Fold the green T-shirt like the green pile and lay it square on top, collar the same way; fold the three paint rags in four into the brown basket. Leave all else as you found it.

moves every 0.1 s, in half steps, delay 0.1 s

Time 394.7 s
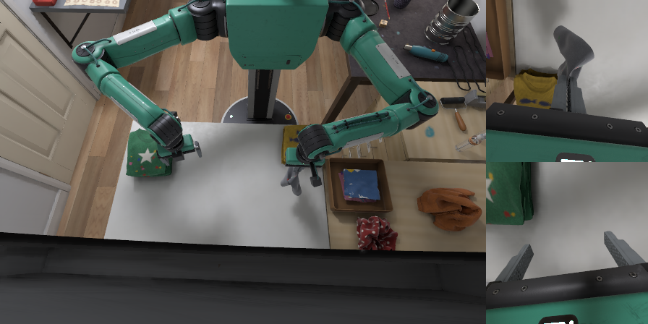C568 R445699333500600500596500527110e378646399 L548692320499600500400499504003e632653356

L552496504499500502500
L550496503
L551496502
L551498502
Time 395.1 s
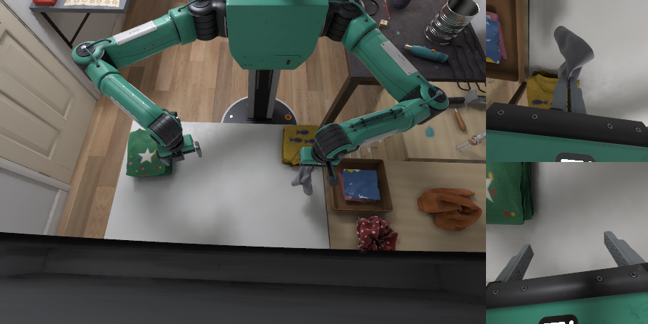C568 R445699333500600500596500527110e378645399 L558692320498600500400498503003e641654361

L550498503501498503500
L550498503
L549500501500500504500
L549500501e534500527
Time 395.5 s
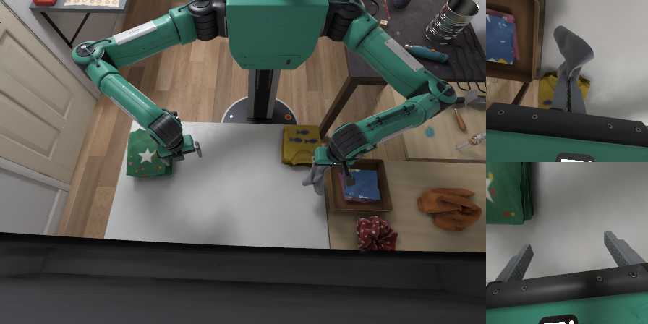C568 R445699333500600500596500527110e378645399 L569692320497600501400497503003e649654367

L549500503500500504500e537496530
L549500503500500504500
L549502501500500504500
L549504501500500504500
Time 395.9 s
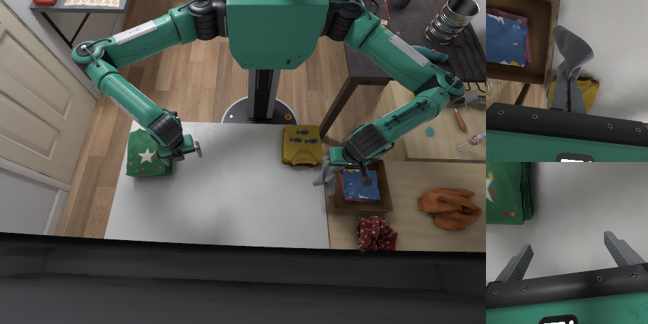C568 R445699333500600500596500527110e378645399 L579692320494600501400494503003e657654373

L549504503500500504500
L549502503498500504500
L549504501498500504500
L549506503500500504500
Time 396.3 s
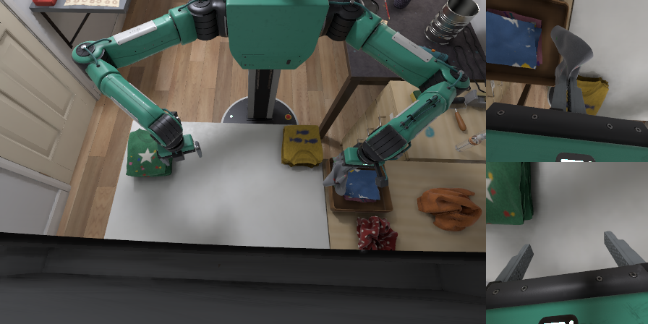C568 R445699333500600500596500527110e378645399 L590693320490600501401490503003e664655380

L545510501501500509500
L543514500500500511500
L540522503499500513500
R499498502 L536528502499500513500
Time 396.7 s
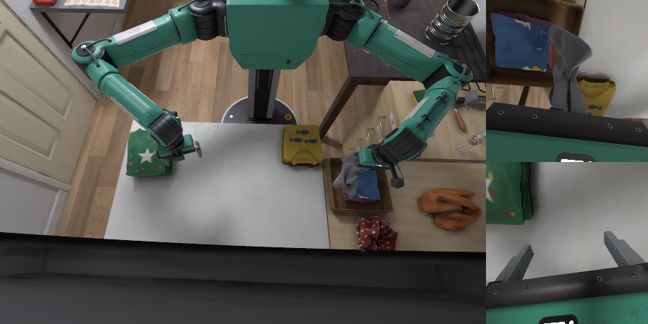C568 R445699333500600500596500527110e378645399 L600696320485599501401485503003e670656388

L532532502501498513500
L530534501501498513500
L528536501501500513500
L523538501500500515500
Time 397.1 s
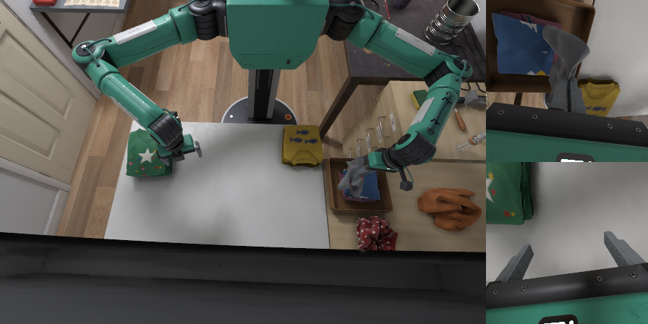C568 R445699333500600500596500527110e378645399 L607703320475597501403475502003e674659395

L525536502498500514500
L527534502498500514500
L534530501500500511500
L537526500501500507500
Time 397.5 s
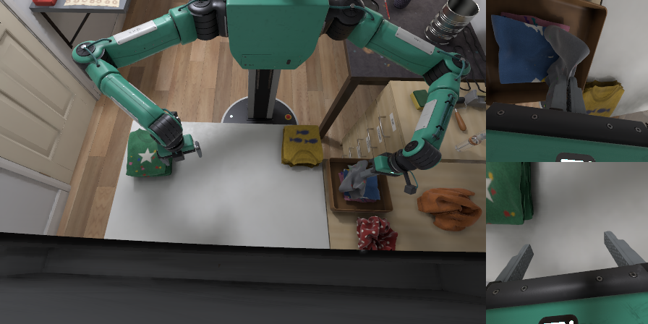C568 R445699333500600500596500527110e378645399 L613711320465594501406465503003e677662401

L537526500500500504500
L536528502498500504500
L536530502498500504500
L536532502
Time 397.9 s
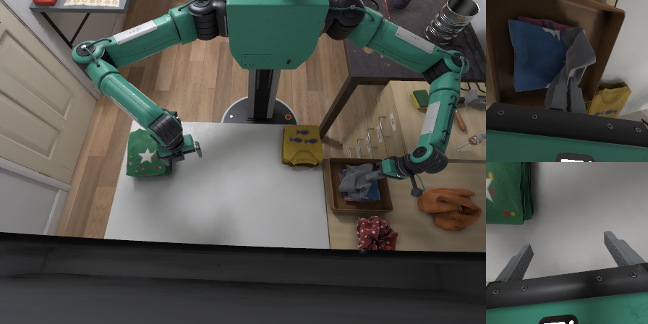C568 R445699333500600500596500527110e378645399 L621717319461592502408461503003e679663404

L535534499
L532536500501500498500
L530538501500498496500
L525538502499498493500
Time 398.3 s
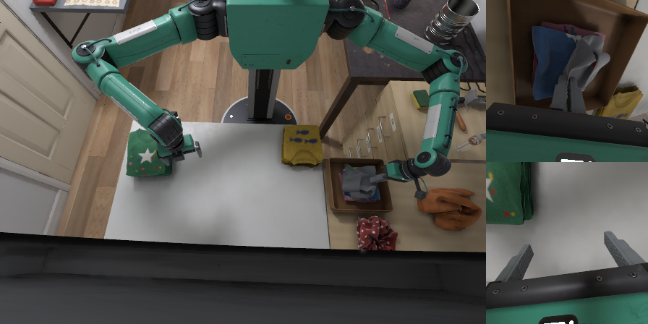C568 R445699333500600500596500527110e378645399 L628725319460592502408460503003e679665406

L518532503499500491500
L510522502499500491500
L504512502500500496500
hold
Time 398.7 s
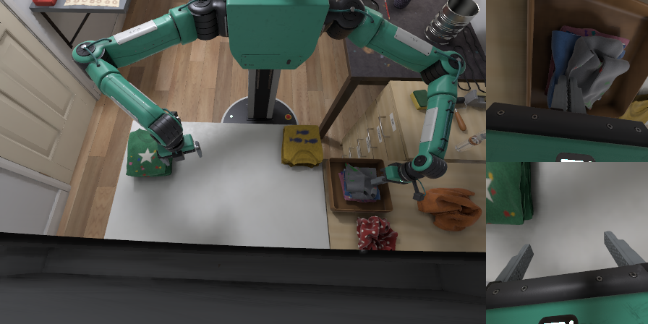C568 R445699333500600500596500527110e378645399 L633732319465594501406465503003e679667407

hold
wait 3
L497496501
hold
hold
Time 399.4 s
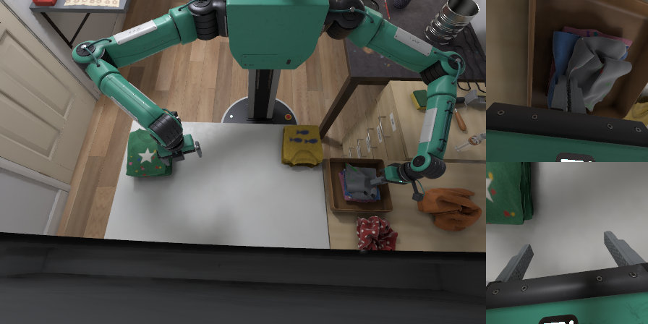C568 R445699333500600500596500527110e378645399 L632733319466594501406466503003e679667406

hold
L500498500502498501500
L500498500503494503500
L502496501504488506500
L504496502505486509500
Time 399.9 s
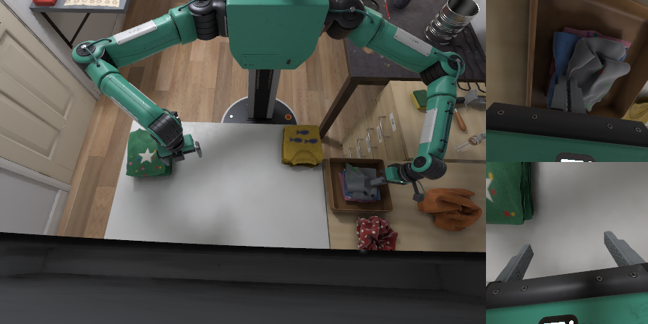C568 R445699333500600500596500527110e378645399 L632732319464593502407464499003e679667406

L504496500507486509500
L504496500507486509500
L504496500505486509500
L504498500505486509500
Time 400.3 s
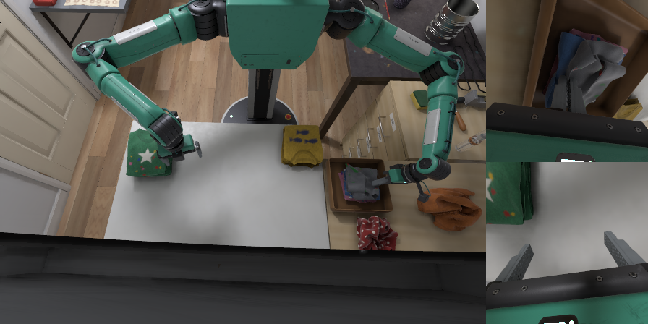C568 R445699333500600500596500527110e378645399 L634732319458591502410458488003e679667407

L504498502507486509500
L506500502507486509500
L506500500507486509500
L504500500507488509500
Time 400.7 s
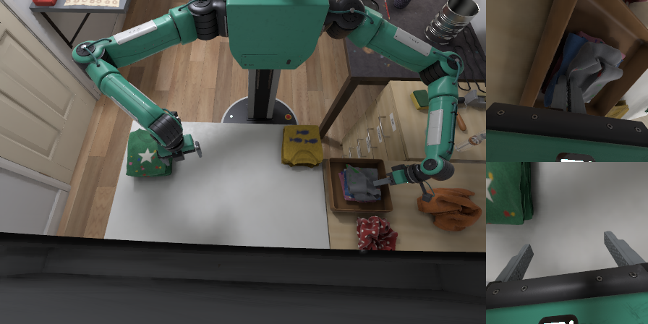C568 R445699333500600500596500527110e378645399 L635732318451587502415453476003e679668408

L502500501506490507500
L502500501505492504500
L502500501
Le499494493
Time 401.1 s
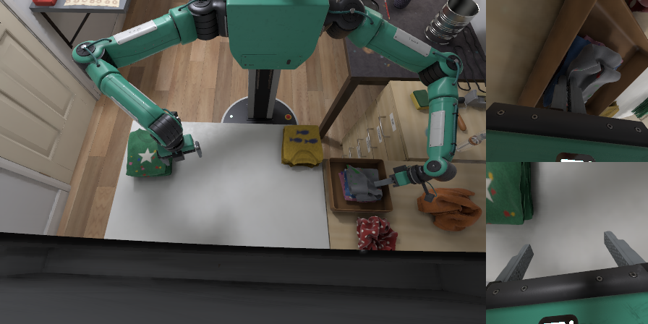C568 R445699333500600500596500527110e378645399 L636733318447585502419451468003e679669408

hold
L499496502
hold
L499498502500500500509
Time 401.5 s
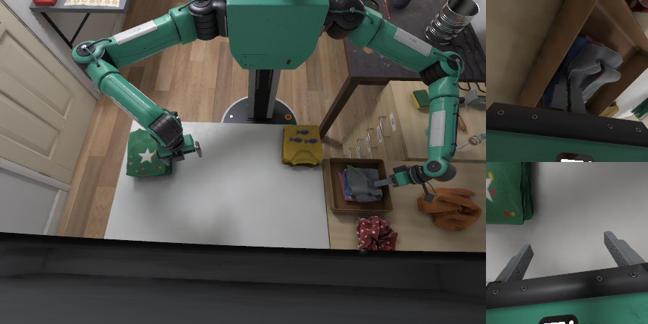C568 R445699333500600500596500527110e378645399 L635733318447585502419451468003e679668407

L499496502
L499494502500500500510
L499492502
L501490503
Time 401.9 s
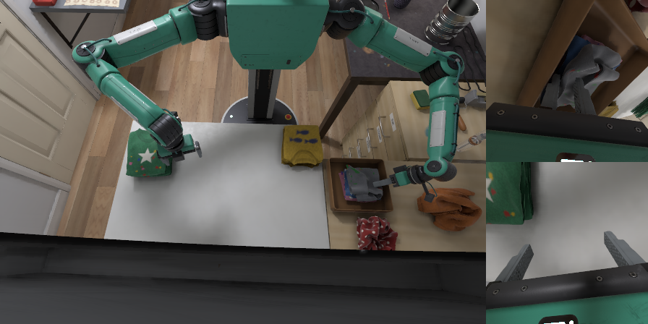C568 R445699333500600500596500527110e378645399 L635732318447585502419451468022e679668407

L499490502
L499492502
L508480501
L522464500
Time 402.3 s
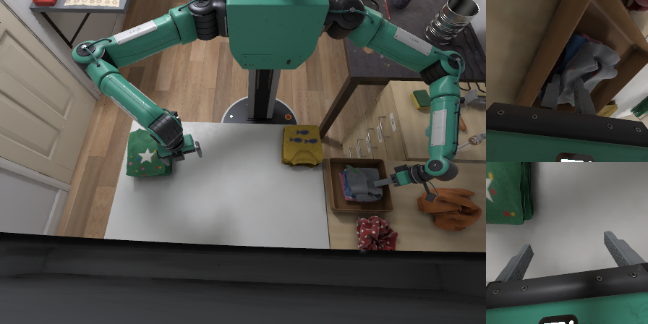C568 R445699333500600500596500527110e378645399 L636731318447585502419451468022e679667408

L534444501
L539432501
L528450501
L510480502
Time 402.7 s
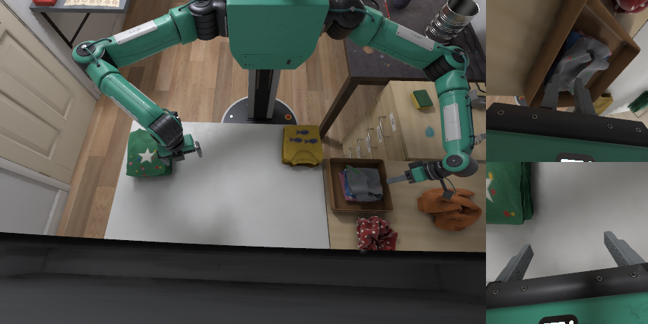C568 R445699333500600500596500527110e378645399 L643719318447585501419450468022e681664409

hold
hold
L496498498499504497504
L492498493497506492503
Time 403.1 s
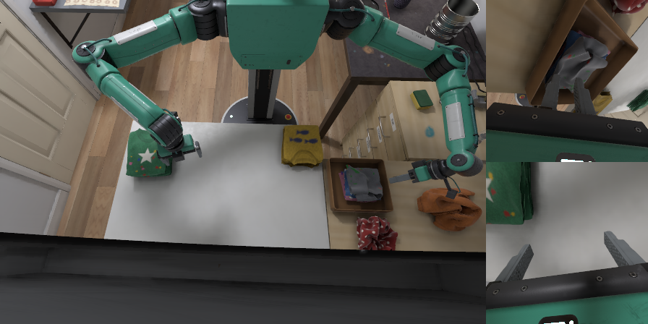C568 R445699333500600500596500527110e378645399 L644718318448585502419451469022e681663409

L488498487495508485500
L486498486494512482500
L485498485492514482500
L486500486493512480504
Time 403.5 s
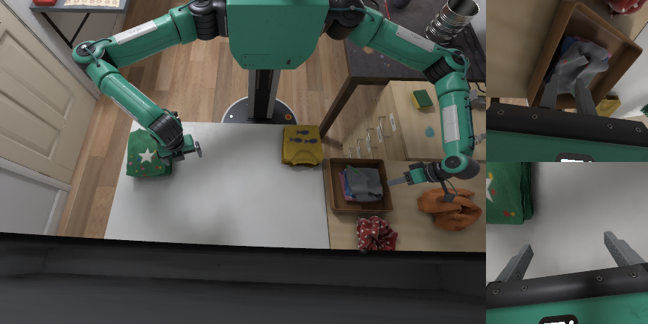C568 R445699333500600500596500527110e378645399 L641718315457590502412458477025e679663406

L487498484493512480500
L486500486493514480500
L486502486495512481500
L486504486495512481500
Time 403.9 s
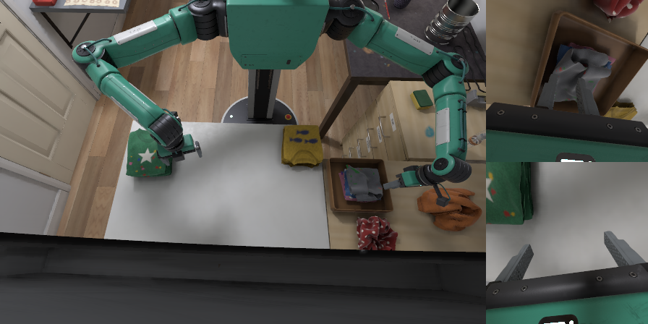C568 R445699333500600500596500527110e378645399 L639719311471596501405471487029e677663402

L486512486495512481500
L488518487497510481504
L490522492498508484500
L496524498498506488500e491500485
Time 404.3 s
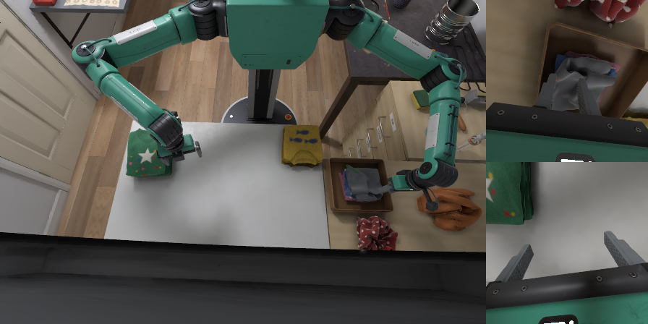C568 R445699333500600500596500527110e378645399 L636722308484599501401484495033e674664396

L497526501499502493497
L499526502500500496500
L498524504
L499516502
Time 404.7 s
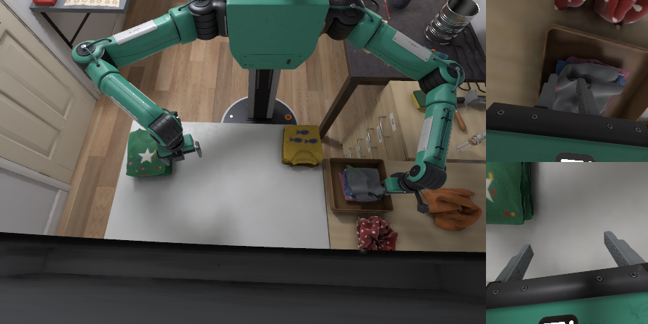C568 R445699333500600500596500527110e378645399 L636728308489599501401489497030e673665395

L499506502498500499500
hold
hold
hold
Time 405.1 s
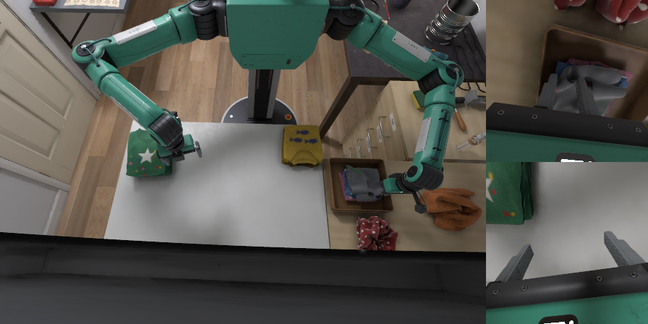C568 R445699333500600500596500527110e378645399 L636730308490599500401490497030e673666395

L502504501
L502512501501500498500
L499514502
L497510501
L499504502
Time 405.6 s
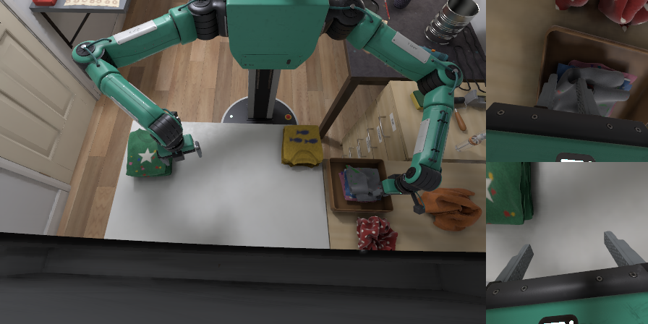C568 R445699333500600500596500527110e378645399 L636732307490600501400490497030e672666394

hold
L499498502500500500490
L499498502500500500490
hold
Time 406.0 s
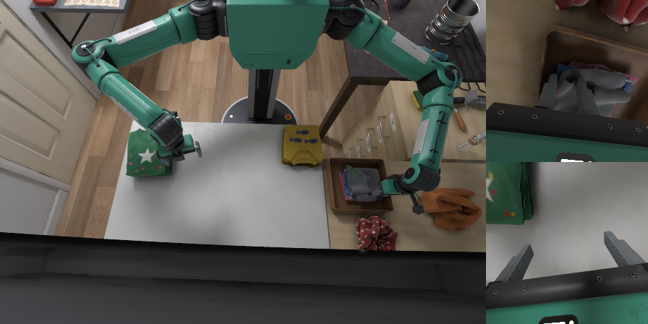C568 R445699333500600500596500527110e378645399 L636733307490600501400490497020e672667394

hold
L499498502500500500490
L499498502500500500490
L499498502500500500497
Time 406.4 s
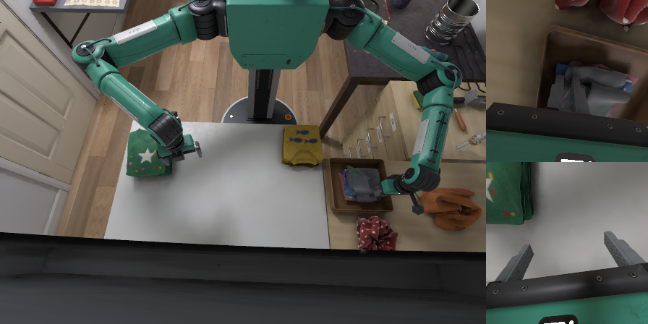C568 R445699333500600500596500527110e378645399 L636733307490600501400490497010e672667394

hold
hold
hold
L499498502498500499495
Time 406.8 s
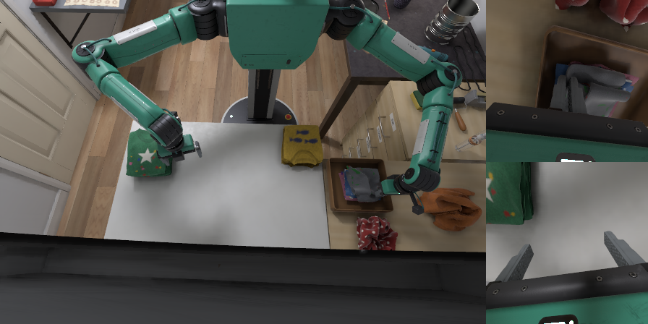C568 R445699333500600500596500527110e378645399 L636733307490600501401490497005e672667394

hold
hold
hold
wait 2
L500496500501500503500
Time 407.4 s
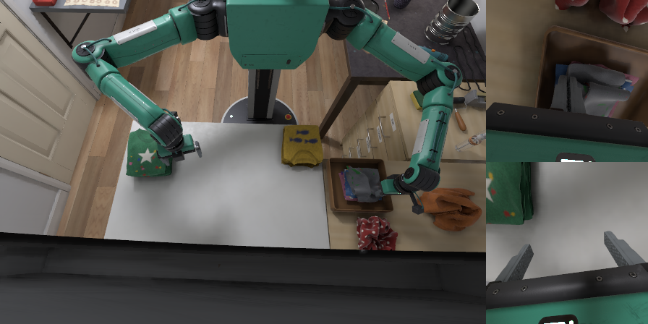C568 R445699333500600500596500527110e378645399 L636733307491600500400491497003e672667394

L502494496500498504500
L504492495500494504500
L504492495501494507500
L503494493501494507500
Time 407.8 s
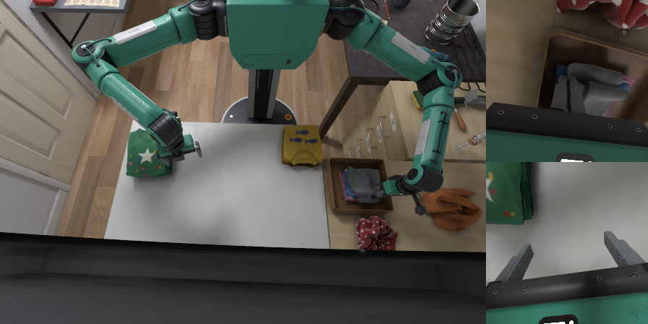C568 R445699333500600500596500527110e378645399 L636732306488599501401488495003e672667394

L503496493501492507500
L505496493501492509500
L505498493501494509500
L505500493501494507500
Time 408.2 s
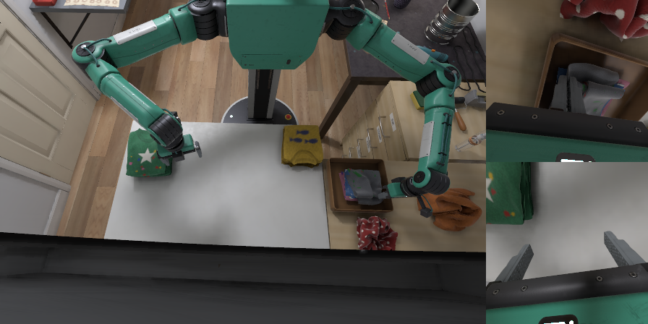C568 R445699333500600500596500527110e378645399 L637731305481598501402481490003e672667394

L505502493501494507500
L504504495500494506500
L504506495500494504500
L503504497500496504500
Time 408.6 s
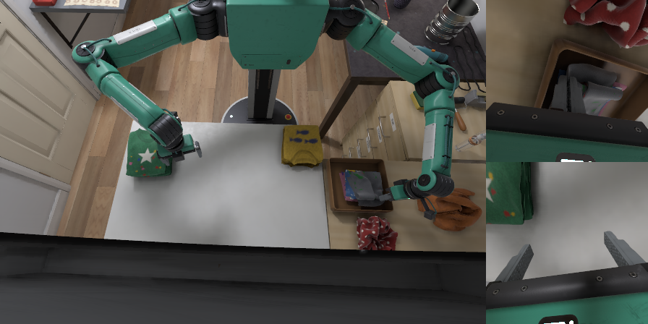C568 R445699333500600500596500527110e378645399 L638733303477597501404477485003e671668393

L501502498501498503500
hold
hold
hold
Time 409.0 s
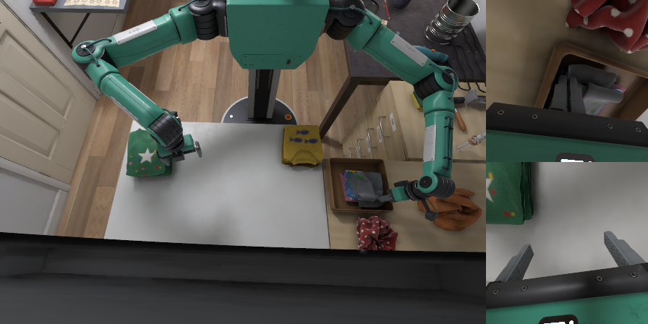C568 R445699333500600500596500527110e378645399 L639733302475597501404476484003e671669392

hold
L499500502
L499502502
L498504504
L498504504
L498506504497502501500
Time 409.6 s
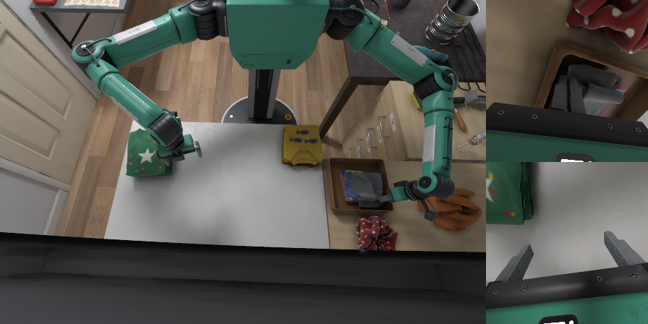C568 R445699333500600500596500527110e378645399 L639734302475597501404476484003e671669393

L498506504
L500506506
L498506506500502500500
L498506504
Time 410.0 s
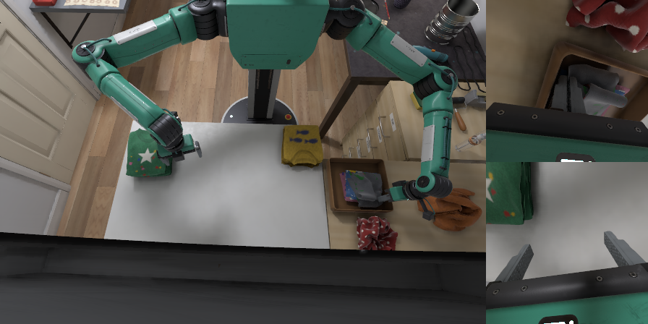C568 R445699333500600500596500527110e378645399 L638736303475597501404475485003e671670393

L498506504498502499500
L498506504
L498508504498502499500
L498508504
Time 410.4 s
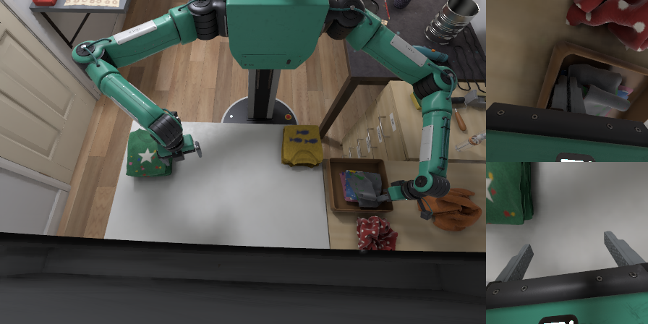C568 R445699333500600500596500527110e378645399 L638737303475597500404475487003e671670394

L498506504
L500498500
hold
hold
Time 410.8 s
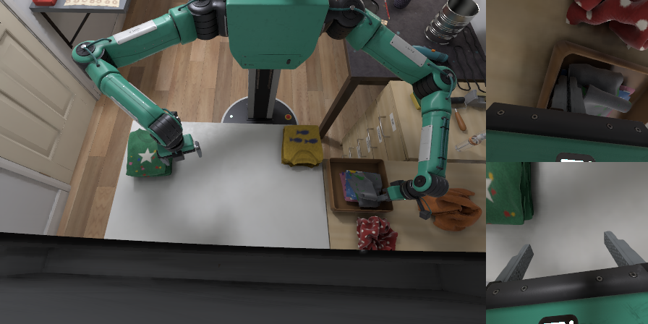C568 R445699333500600500596500527110e378645399 L638738304475597500404476488003e671671394

hold
hold
hold
L499496502500500500515
L499492502500500500514
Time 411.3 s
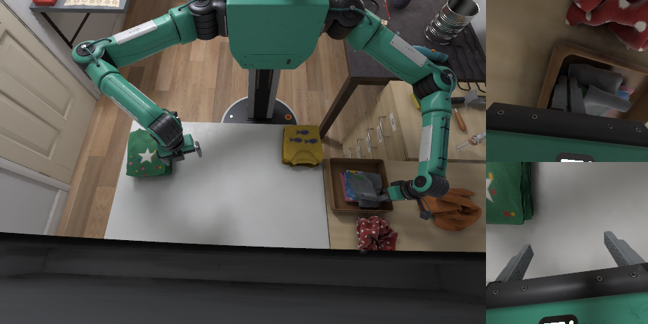C568 R445699333500600500596500527110e378645399 L638738303475597500404476488003e671671394

L499490502
L497486503
L495486502
L497484501
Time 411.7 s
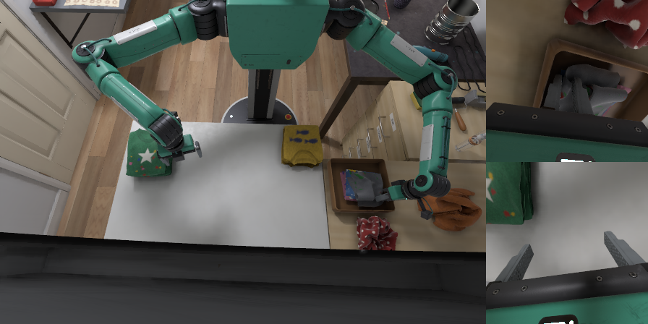C568 R445699333500600500596500527110e378645399 L638736304475597500404476488017e671670394

L504470502
L510454502500500500505
L516434502
L517424501500500500497
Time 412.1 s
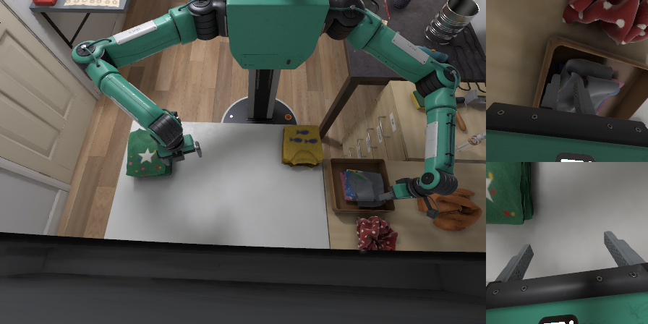C568 R445699333500600500596500527110e378645399 L640727304475597500404476488022e672667395

L511448500
L504480502
hold
hold
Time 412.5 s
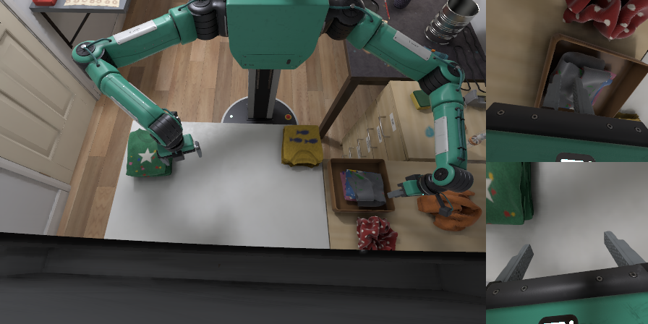C568 R445699333500600500596500527110e378645399 L641720303475597500404476487019e673665395

hold
hold
L493480508501500498507
L484458513500498496520
L475438518499496491500
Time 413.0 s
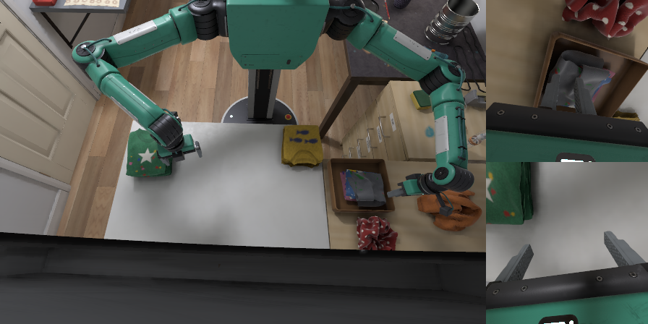C568 R445699333500600500596500527110e378645399 L640717304476597501404476487034e673664395

L466428525502496490515e503472497
L455426531502496490500
L449432535503494488512
L441442538502494490500
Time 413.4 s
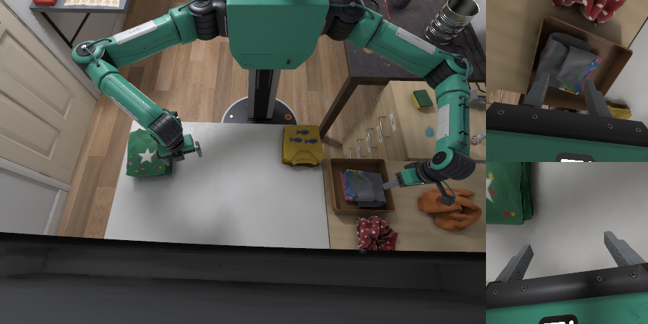C568 R445699333500600500596500527110e378645399 L632703309484599500403484484064e675659396

L436450541501496492511
L435454543501496492500
L432458544500496494510
L430462545500496494500
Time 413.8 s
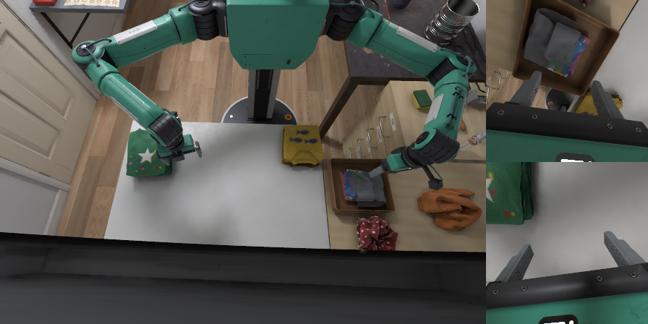C568 R445699333500600500596500527110e378645399 L619693318491600500402491480086e674656394

L427468546500496494510
L425472545500496494500e482486471
L425476547502496494509e479486468
L425482547502496494500e474496463
